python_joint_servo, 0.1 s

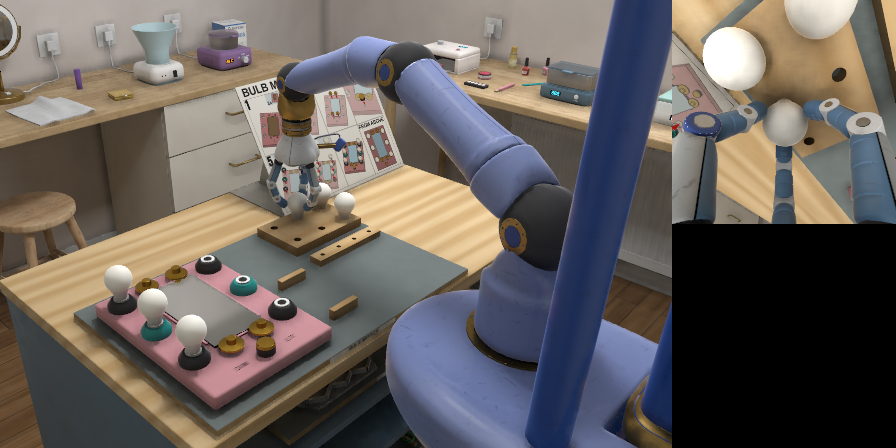R joints 17 63 11 50 -11 68 -126, 648 -139 74, 0 0 -100, -47 88 0, 41, tips 0 -27 147, 25 15 147, -26 15 146. Torso joints 571. Base. Camera -315 753 696, 61 -64 -46, -72 -69 1
arm.servo_j([0.298, 1.107, 0.184, 0.877, -0.185, 1.192, -2.201])
arm.gripper.move(0.041)
arm.move_thumb(0.000, -0.027, 0.147)
arm.move_index(0.025, 0.015, 0.147)
arm.move_middle(-0.026, 0.015, 0.146)
torso.move(0.571)
base.move(0.000, 0.000, 0.000)

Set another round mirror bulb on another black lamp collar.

arm.servo_j([0.297, 1.104, 0.185, 0.872, -0.184, 1.200, -2.201])
arm.gripper.move(0.026)
arm.move_thumb(0.000, -0.022, 0.145)
arm.move_index(0.020, 0.011, 0.145)
arm.move_middle(-0.022, 0.013, 0.145)
